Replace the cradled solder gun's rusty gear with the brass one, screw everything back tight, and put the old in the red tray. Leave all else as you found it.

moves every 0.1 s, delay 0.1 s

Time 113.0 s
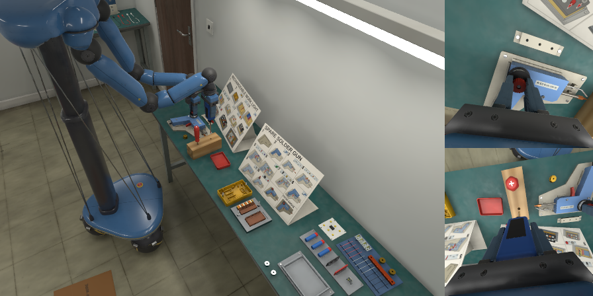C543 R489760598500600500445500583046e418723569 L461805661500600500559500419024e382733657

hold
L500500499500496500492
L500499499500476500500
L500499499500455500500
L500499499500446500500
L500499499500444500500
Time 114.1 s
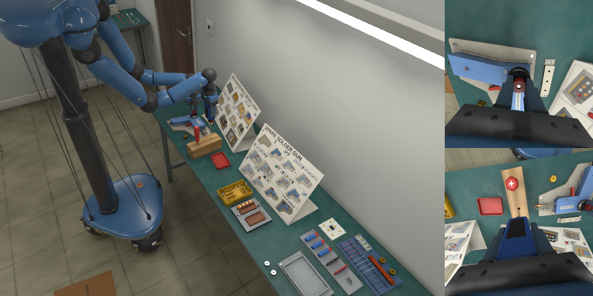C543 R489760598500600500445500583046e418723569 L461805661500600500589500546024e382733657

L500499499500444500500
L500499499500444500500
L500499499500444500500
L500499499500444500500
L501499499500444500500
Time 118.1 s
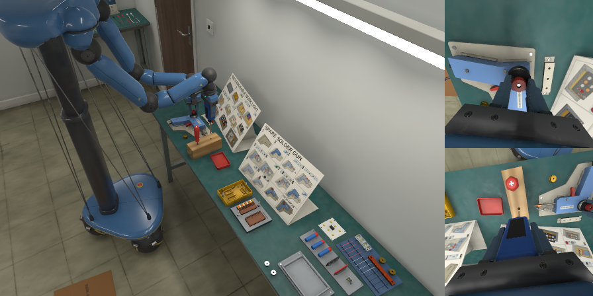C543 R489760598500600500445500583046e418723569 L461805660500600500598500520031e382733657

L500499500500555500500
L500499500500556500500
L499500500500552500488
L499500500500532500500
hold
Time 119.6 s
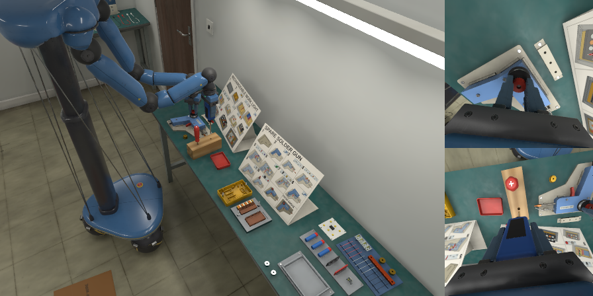C543 R489760598500600500445500583046e418723569 L461805660500600500599500484024e382733657

L500499499500444500500
L500499499500444500500
L500499499500444500500
L500499499500444500500
L500499499500444500500
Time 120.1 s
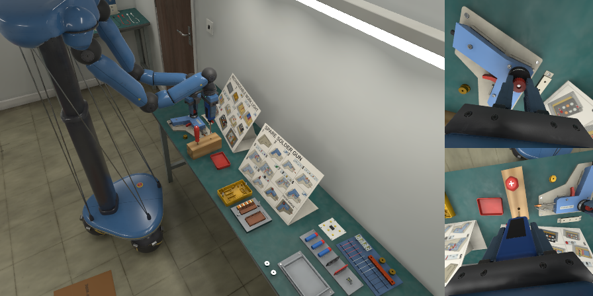C543 R489760598500600500445500583046e418723569 L461805660500600500562500578024e382733657

L500499499500444500500
L500499499500444500500
L500499499500443500500
L500499499500443500500
L500499499500444500500
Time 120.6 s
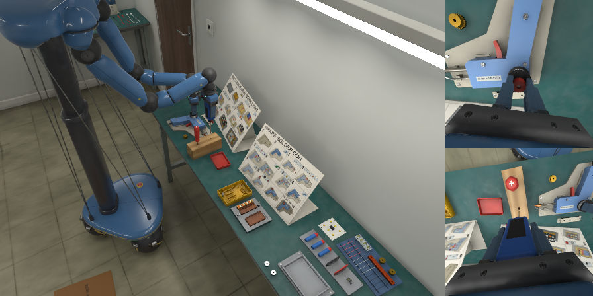C543 R489760598500600500445500583046e418723569 L461805661500600500461500592024e382733657

L500499499500444500500
L500499499500444500500
L500499498500444500500
L500499498500444500500
L500499499500444500500
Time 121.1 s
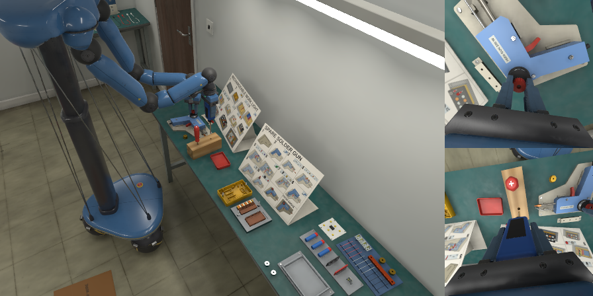C543 R489760598500600500445500583046e418723569 L461805661500600500401500511024e382733657

L500499499500444500500
L500499499500444500500
L501499498499448500510
L501499498499467500507
hold
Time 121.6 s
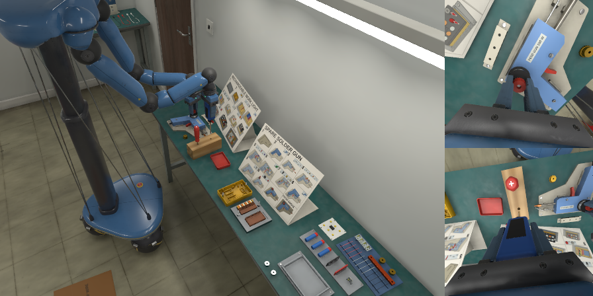C543 R489760598500600500445500583046e418723569 L461805661500600500440500420024e382733657

hold
L500499499500500500500
hold
hold
hold
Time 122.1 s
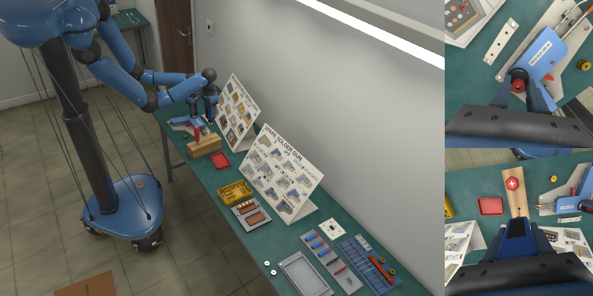C543 R489760598500600500445500583046e418723569 L461805660500600500448500415031e382733657

hold
hold
hold
hold
L499499500
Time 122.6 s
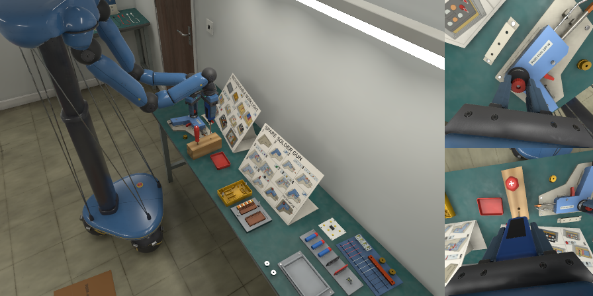C543 R489760598500600500445500583046e418723569 L461805660500600500448500414031e382733657

hold
hold
L499500501500523500500
L500500501500547500500
L500500500500555500500
L500500500500556500500
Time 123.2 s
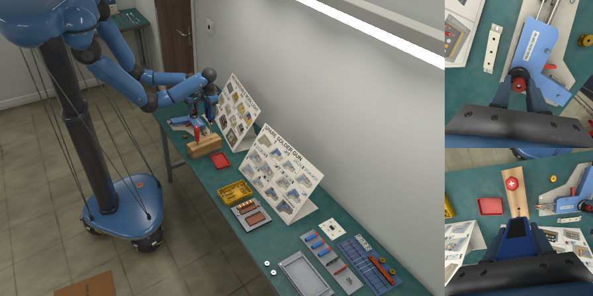C543 R489760598500600500445500583046e418723569 L461805661500600500416500446031e382733657

L499500500500556500500
L499499500500555500500
L499499500500555500500
L500499500500556500500
L500500500500555500500
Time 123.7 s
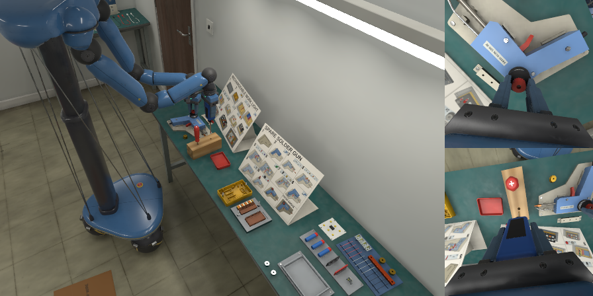C543 R489760598500600500445500583046e418723569 L461805661500600500412500547031e382733657

L500500500500555500500
L499499500500556500500
L499499500500556500500
L499500500500555500500
L500500500500555500500
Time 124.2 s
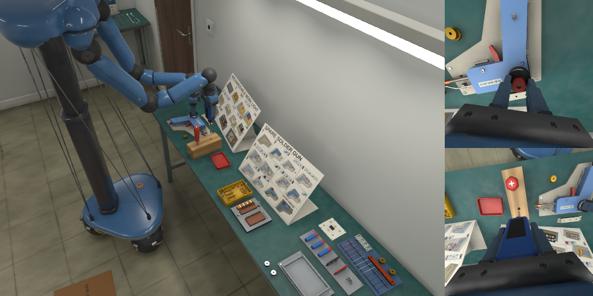C543 R489760598500600500445500583046e418723569 L461805661500600500499500600031e382733657

L500499500500556500500
L499499500500556500500
L499500500500555500500
L500500500500555500500
L500499500500555500500
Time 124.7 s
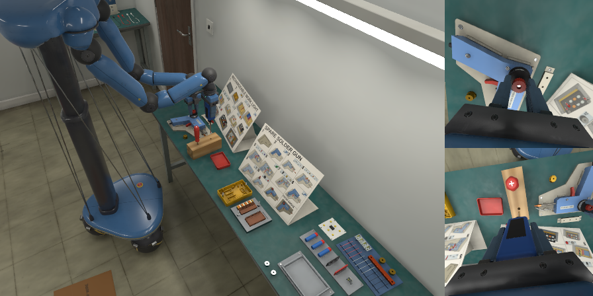C543 R489760598500600500445500583046e418723569 L461805661500600500587500550031e382733657

L499499500500556500500
L499500500500556499500
L499500500500555499500
L499499500500555500500
L500499500500552500488
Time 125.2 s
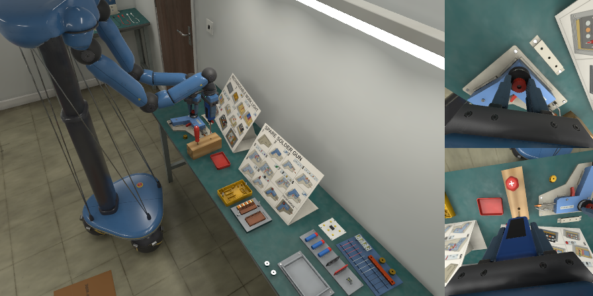C543 R489760598500600500445500583046e418723569 L461805661500600500586500449031e381733657

L500500500500532500500
hold
hold
L499499499500500500500
hold
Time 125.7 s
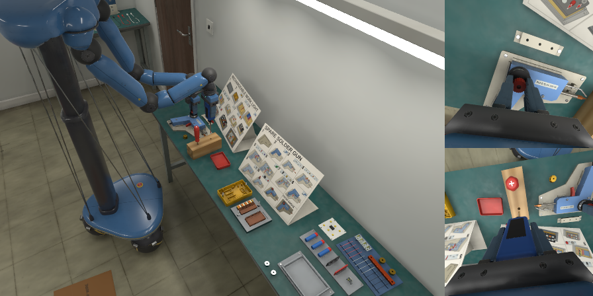C543 R489760598500600500445500583046e418723569 L461805661500600500560500420024e382733657

L499499500500496500500
L499499500500476500492
L499499500500455500500
L499499500500447500500
L499499500500445500500
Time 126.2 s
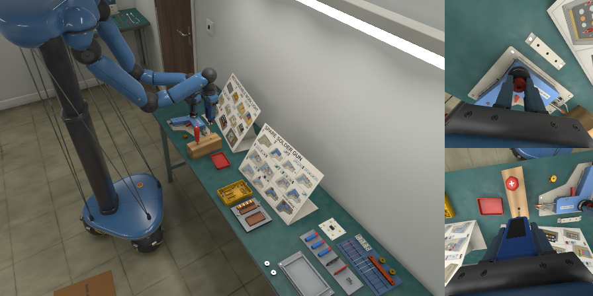C543 R489760598500600500445500583046e418723569 L461805661500600500589500455024e382733657

L499499500500444500500
L499499500500444500500
L499499500500445500500
L499499500500445500500
L499499500500444500500
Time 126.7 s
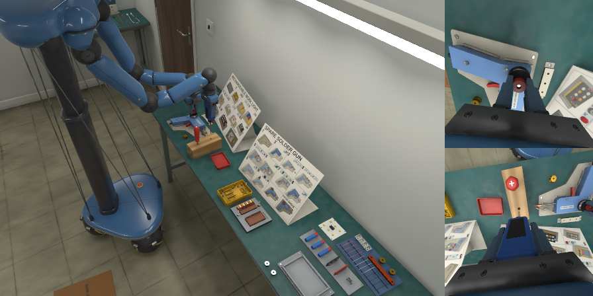C543 R489760598500600500445500583046e418723569 L461805661500600500583500555024e381733657

L499499500500445500500
L499499500500445500500
L499499500500444500500
L499499500500444500500
L499499500500445500500
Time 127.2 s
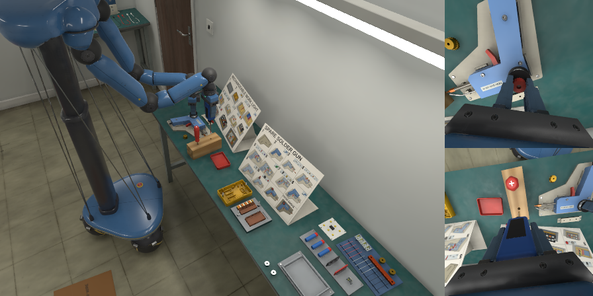C543 R489760598500600500445500583046e418723569 L461805661500600500492500600024e381733657

L499499500500445500500
L499499500500444500500
L499499500500444500500
L499499500500445500500
L499499500500445500500
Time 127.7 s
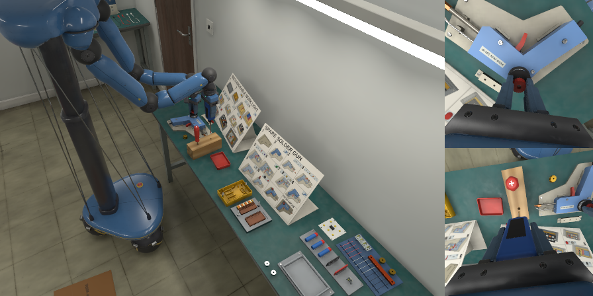C543 R489760598500600500445500583046e418723569 L461805661500600500409500542024e382733657

L499499500500444500500
L500499500500444500500
L500499500500444500500
L500499500500445500500
L499499500500449499500
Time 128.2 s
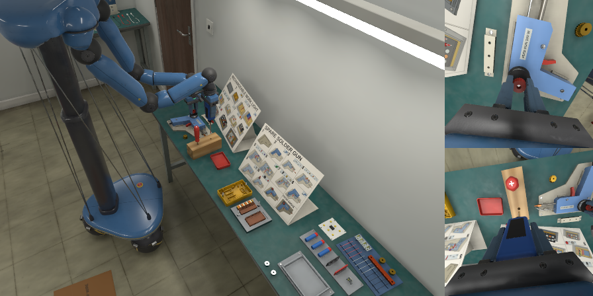C543 R489760598500600500445500583046e418723569 L461805661500600500414500449024e382733657

L499497499500468499500
L500495499500489500500
hold
hold
hold
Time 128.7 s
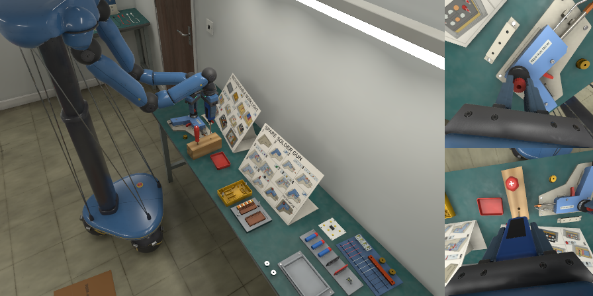C543 R489760598500600500445500583046e418723569 L461803660500600500448500414024e382733657

L499494500
L499489500
L499485500
L497484497500503500500
L491491487500520500500
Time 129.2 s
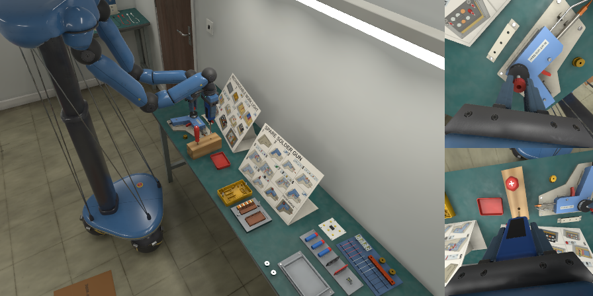C543 R489760598500600500445500583046e418723569 L461798660500600500448500415024e381734657

L484500477500539500500
L481504471500547500500
L480505470500548500500
L480505470500548500500
L480505471499548500500
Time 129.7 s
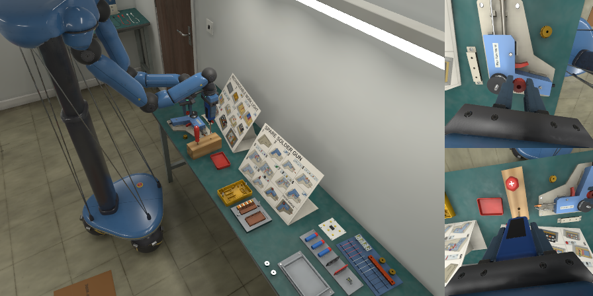C543 R489760598500600500445500583046e418723569 L453799648500600500406500466024e373736654

L481505471499547500500
L480506471500547501500
L480506471500548500500
L481507472500547500500
L484512476500540500500
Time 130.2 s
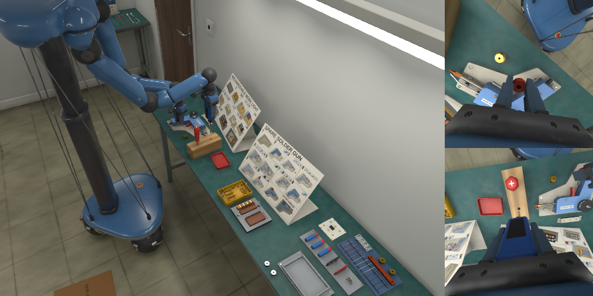C543 R489760598500600500445500583046e418723569 L442802632500600500416500554024e365737652

L488518482499532501500
L493525490499518501500
L497529495
L498528498
L499524500
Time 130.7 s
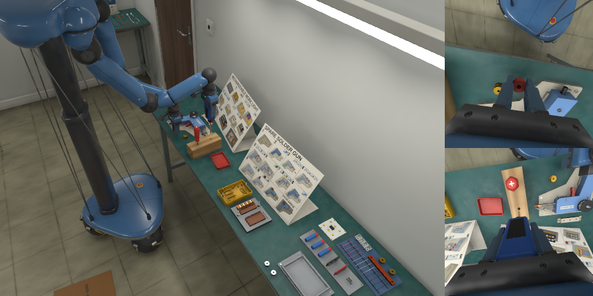C543 R489760598500600500445500583046e418723569 L436815623499600500450500587024e364737651

L500516500500500499500
L500509500500500499514
hold
L499501500
hold
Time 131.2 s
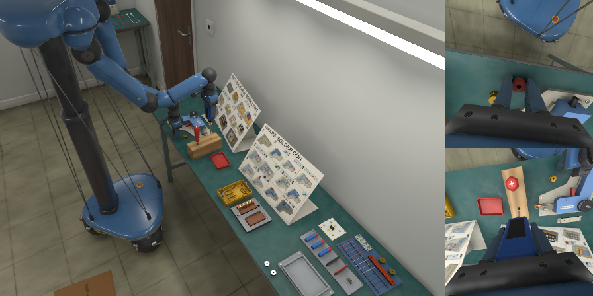C543 R489760598500600500445500583046e418723569 L436822623500600500450500587034e366737651

hold
L500499500
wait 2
L500488500
L500474500
L500463500
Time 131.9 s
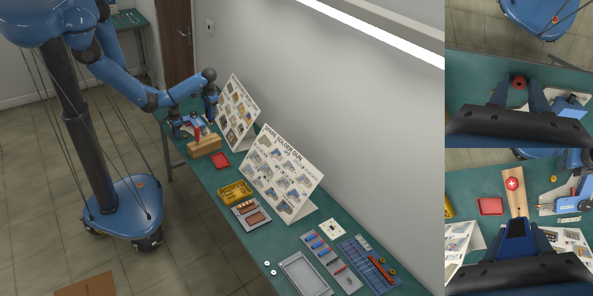C543 R489760598500600500445500583046e418723569 L437818623500600500450500587038e365737651

L501457502500500500529
L505462510
L512472519
L520485530
L525494538
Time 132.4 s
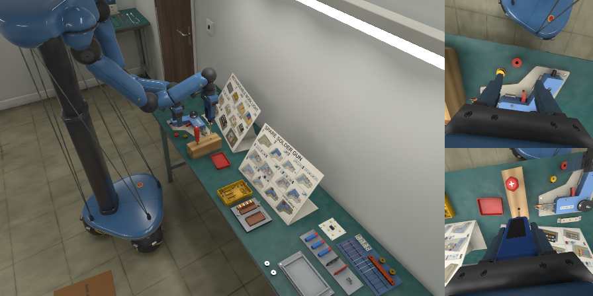C543 R489760598500600500445500583046e418723569 L441799629501600499450501587067e363737652

L527499542
L527499542
L527499542
L526499540
L521498532
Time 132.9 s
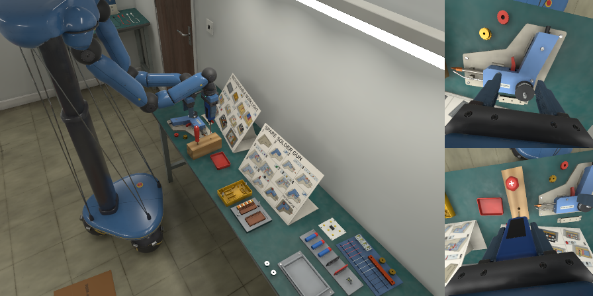C543 R489760598500600500445500583046e418723569 L455799652500600499450501587067e374735655

L514499522
L506499511
L501499503
hold
hold
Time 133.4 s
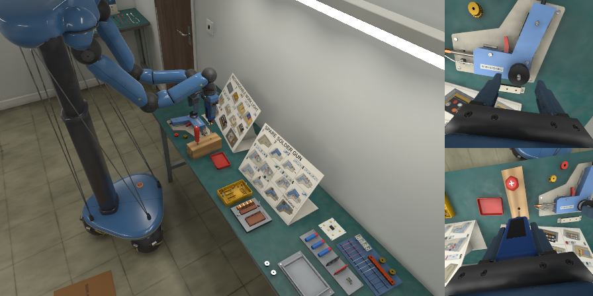C543 R489760598500600500445500583046e418723569 L461798661500600500450500587067e381734657

hold
hold
hold
hold
L500506500
L500514500
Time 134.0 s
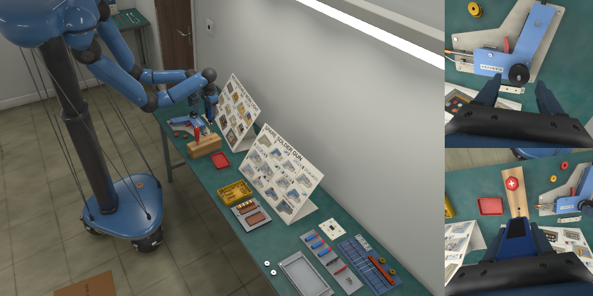C543 R489760598500600500445500583046e418723569 L461799660500600500450500587067e381734657

L500522500
L500525500
L500521500
L500513500500500500500
L499506500
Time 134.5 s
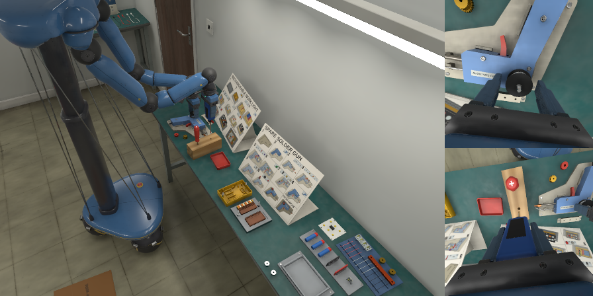C543 R489760598500600500445500583046e418723569 L461810660500600500450500587067e383733657

hold
hold
L499499500500500500494
hold
L500500500
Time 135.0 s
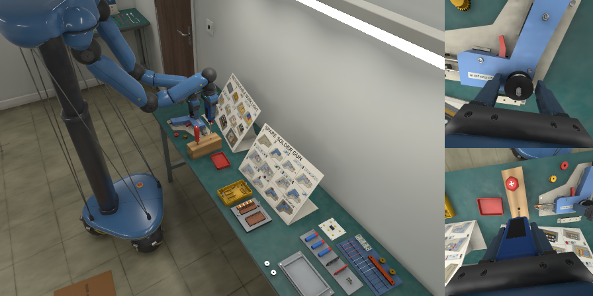C543 R489760598500600500445500583046e418723569 L461811660500600500450500587067e383733657

hold
L500499500500500500494
hold
L499499500500500500494
hold
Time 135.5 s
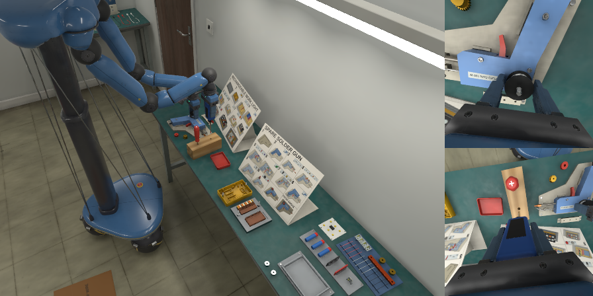C543 R489760598500600500445500583046e418723569 L461811661500600500450500587050e383733657

L500500500500500500494
hold
L500499500
L499494500
L500488500
L500479500
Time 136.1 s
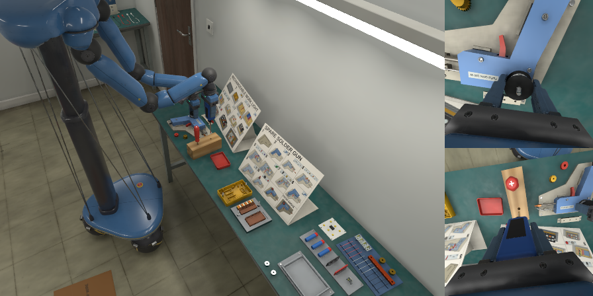C543 R489760598500600500445500583046e418723569 L461810661500600500450500587049e383733657

L499472499
L499476499
L500485500
hold
L500498500
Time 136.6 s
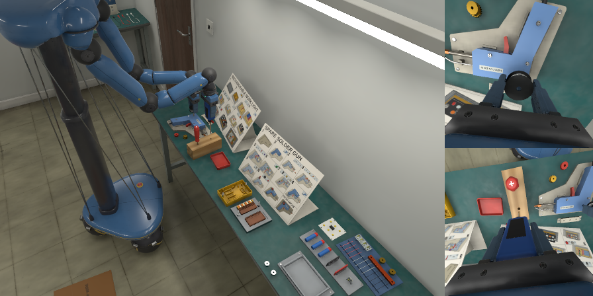C543 R489760598500600500445500583046e418723569 L461800660500600500450500587049e381733657

hold
hold
L487500503
L474501506
L461502508
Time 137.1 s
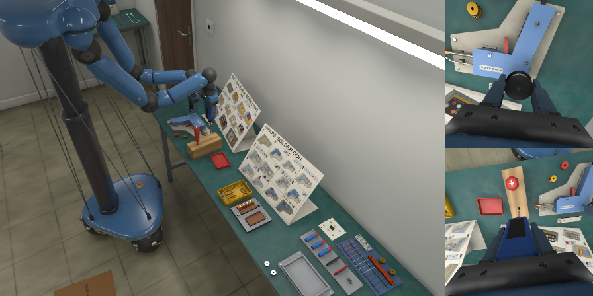C543 R489761598500600500445500583046e418723569 L459799661499600500450500587049e379734657

L452503510
L449504511
L449504511
L449504511
L451505511
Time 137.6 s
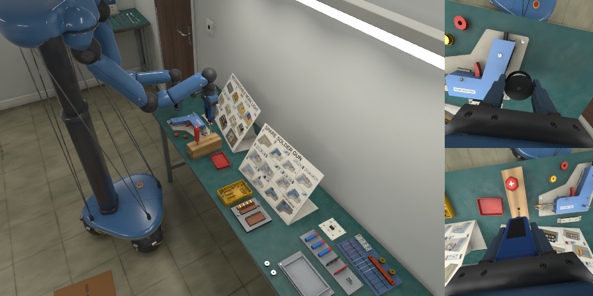C543 R489760598500600500445500583046e418723569 L434801666500600500450500587049e355738656

L457509510
L464514508
L478523504
L491531502
L498531501
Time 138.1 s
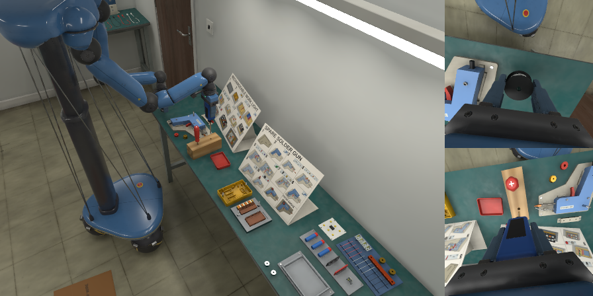C543 R489760598500600500445500583046e418723569 L413809671500600500450500587049e337737652

L500526500
L500518499
L499510499500500499514
L499504500
L499500500
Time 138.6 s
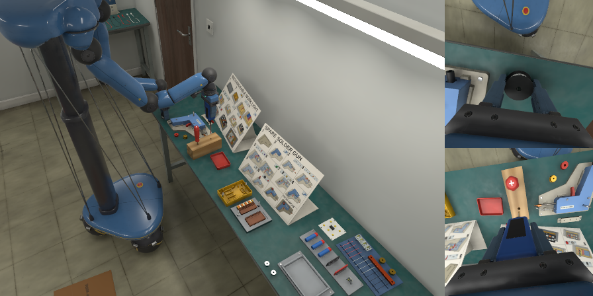C543 R489761598500600500445500583046e418723569 L413822671500600500450500587049e339737653

hold
hold
hold
hold
hold
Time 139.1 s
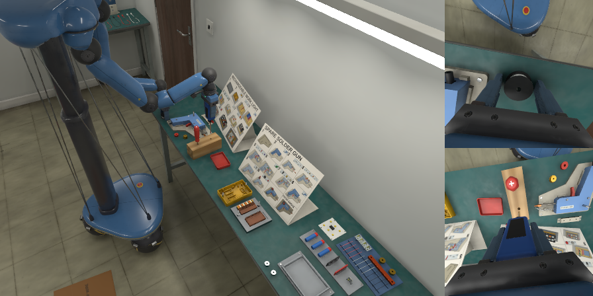C543 R489760598500600500445500583046e418723569 L412822671500600500450500587063e339737652

hold
hold
R497496502505497497500 L500487500
R493495505511493493500 L500473500
R485497508516490489500 L499461500
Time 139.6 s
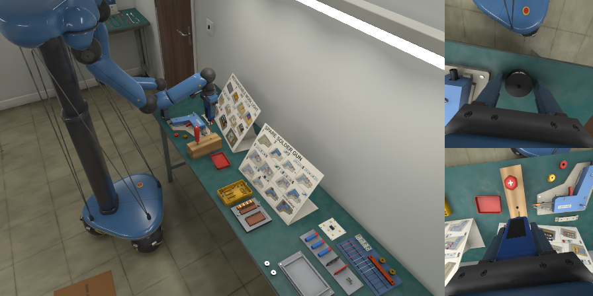C543 R489760598502600503443498582046e416724568 L413820671500600500450500587063e338737652

R478500510520488488500 L500453499500502500521
R471503511523486488500 L504454494499508501500
R466506512523485488500 L510462489498517501500
R463509510523485489500 L518473484497528500500
R461511507523485490500 L525480479496537500500
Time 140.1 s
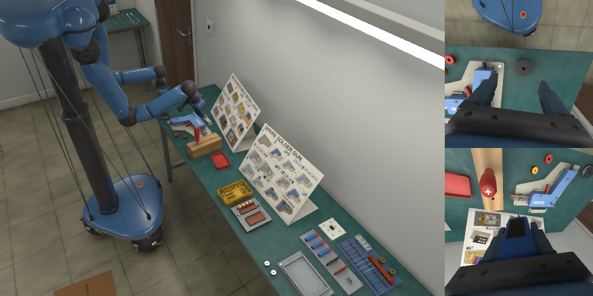C543 R474762605518587546422484560046e394735557 L416796668500600498467502595084e337737652

R461514502523485488500 L528483476495541499500
R461517496521485487500 L527484475495542499500
R464521489519485485500 L526484475495541498500
R469523486517487483500 L526484475494541497500
R478519487512491484500 L526484475494541496500
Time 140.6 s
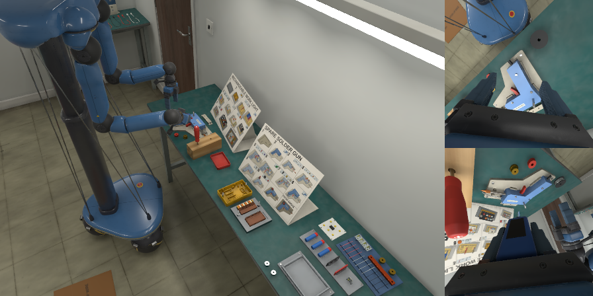C543 R453771603517556581405488528046e366738549 L431787654498599490544510589084e351738656

R486514490507494488500 L527484476494541495500
R494507495503497494500 L527484476494541495500
R498502499 L527485476494541494500
L527484475494541493500
L525484475494539493500
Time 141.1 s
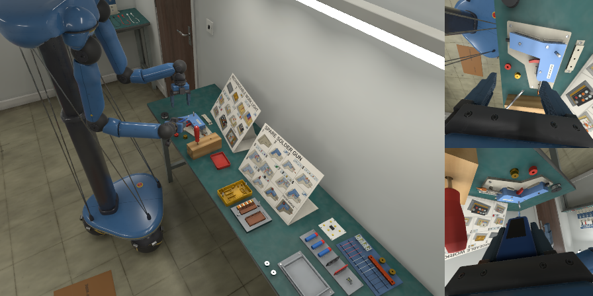C543 R448777599518546587402500521046e358737550 L446778641496598481595510530084e368737655

L520487471494535493500
L513491466495529494500
L504497460497516496500
L496504456
L492511463
